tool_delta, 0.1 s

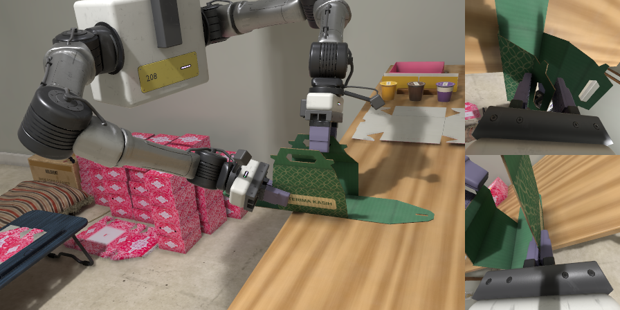R 60 459 879, 90 32 -29, -40 36 -84, 1. L 147 365 903, -15 93 -33, -40 -36 -84, 39. Base. Camera 1282, -4 38 93, 99 10 0

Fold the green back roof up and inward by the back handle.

R499498500498499495499 L499505491479500500540
